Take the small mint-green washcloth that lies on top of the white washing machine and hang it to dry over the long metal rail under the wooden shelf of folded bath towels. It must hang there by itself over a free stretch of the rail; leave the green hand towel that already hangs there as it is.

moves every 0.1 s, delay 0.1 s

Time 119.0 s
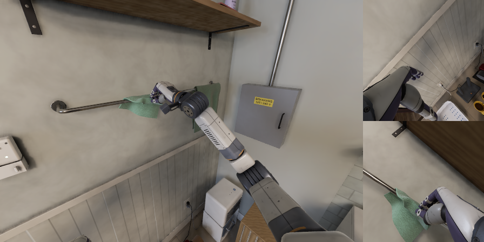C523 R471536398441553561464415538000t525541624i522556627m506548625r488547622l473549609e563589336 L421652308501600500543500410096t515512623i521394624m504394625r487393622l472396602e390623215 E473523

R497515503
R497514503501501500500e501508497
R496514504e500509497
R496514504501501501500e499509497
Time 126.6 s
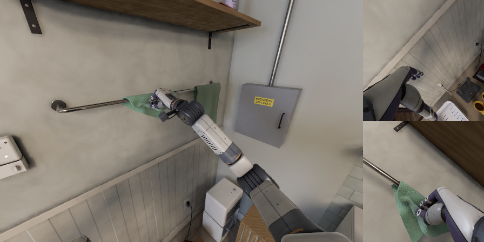C523 R468543403440550562465414536000t525540624i522556627m506548625r488547622l473549609e564592335 L421651308501600500543500410096t515512623i521394624m504394625r487393622l472396602e390623215 E473523

R500500500
hold
hold
hold
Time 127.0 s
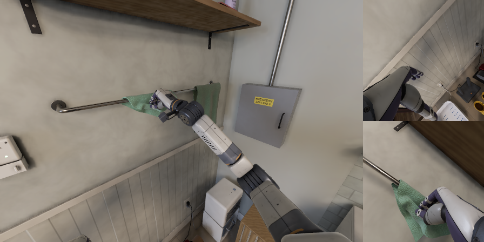C523 R468543403440550562465414536000t525541624i522556627m506548625r488547622l473549609e563592335 L421651308501600500543500410096t515512623i521394624m504394625r487393622l472396602e390623215 E473523

hold
hold
hold
hold
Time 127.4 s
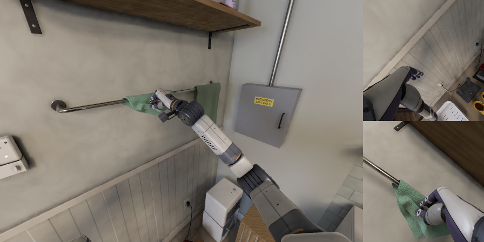C523 R468543403440550562465414537000t525540624i522556627m506548625r488547622l473549609e563592335 L421651308501600500543500410096t515512623i521394624m504394625r487393622l472396602e390623215 E473523

hold
hold
hold
hold
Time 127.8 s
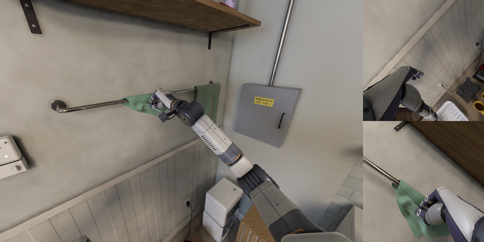C523 R468543403440550562465414536000t525541624i522556627m506548625r488547622l473549609e563592335 L421651308501600500543500410096t515512623i521394624m504394625r487393622l472396602e390623215 E473523

hold
hold
hold
hold
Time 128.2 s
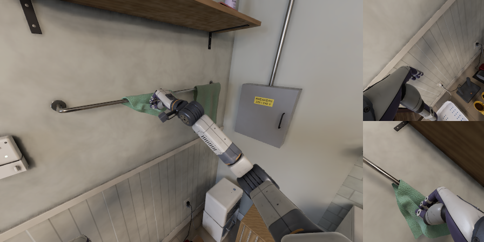C523 R468543403440550562465414536000t525541624i522556627m506548625r488547622l473549609e563592335 L421651308501600500543500410096t515512623i521394624m504394625r487393622l472396602e390623215 E473523

hold
hold
hold
hold
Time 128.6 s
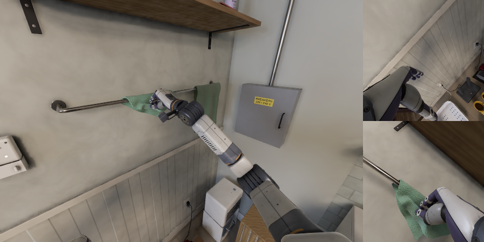C523 R468543403440550562465414536000t525541624i522556627m506548625r488547622l473549609e563592335 L421651308501600500543500410096t515512623i521394624m504394625r487393622l472396602e390623215 E473523

hold
hold
Rt495532483i497476489m499493495r499501500l500501500
Rt493518492i499488495m499502498r499508501l498507501
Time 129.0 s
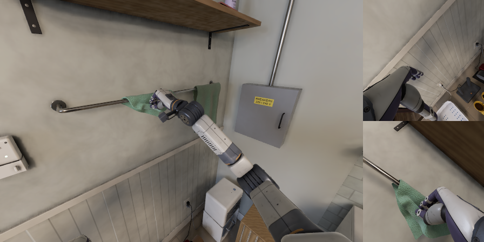C523 R468543403440550562465414536000t525540624i522556627m505548625r488547622l473549609e563592335 L421651308501600500543500410096t515512623i521394624m504394625r487393622l472396602e390623215 E473523

Rt491496499i499506499m499515501r500513500l499516501
Rt490485500i499513499m499519501r500522502l499519501
Rt489482501i499515499m499518501r500515500l501512499
Rt494485501i500509498m500509500r500508499l501506499
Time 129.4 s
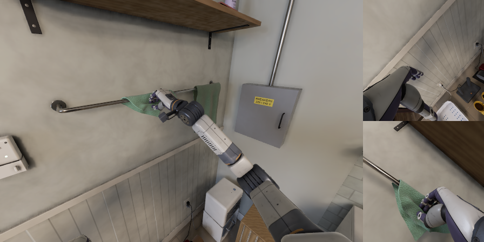C523 R468543403440550562465414537016t517533623i521564626m504563625r487564623l471566610e563592335 L421651308501600500543500410096t515512623i521394624m504394625r487393622l472396602e390623215 E473523

Rt498495501i500502499r500502498l501504499
hold
R501500499i500499501
R505499494t501501500m500501501
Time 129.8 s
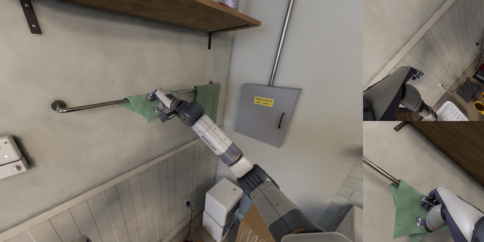C523 R469543403440550562465414536029t514524625i521569625m504569625r487569621l473571609e564592335 L421651308501600500543500410096t515512623i521394624m504394625r487393622l472396602e390623215 E473523

R508499490i500499500
R511498488m500499500
R513497486
R516495481
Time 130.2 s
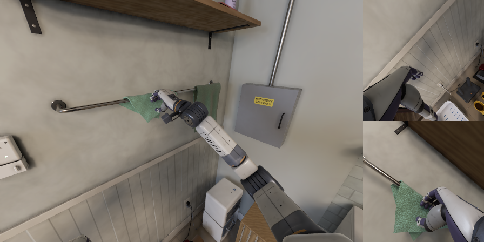C523 R472542399440550562465414536029t515525624i521568625m504569625r487569621l473571609e567593334 L421651308501600500543500410096t515512623i521394624m504394625r487393622l472396602e390623215 E473523

R521492475498501498500
R527487468496501496500e529487496
R531483463496501495500e532480496
R532483463495501495500
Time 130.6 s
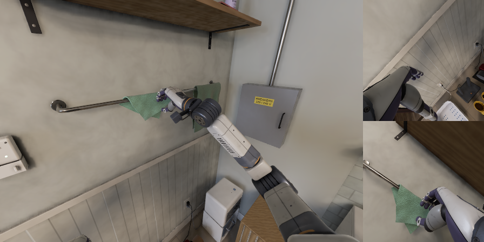C523 R483538386443555561462416540028t515525624i521568625m504568625r487569621l473571609e579589332 L421651308501600500543500410096t515512623i521394624m504394625r487393622l472396602e391623215 E473523

R528486468495501496500
R520490476496500496500
R513493485
R506497493
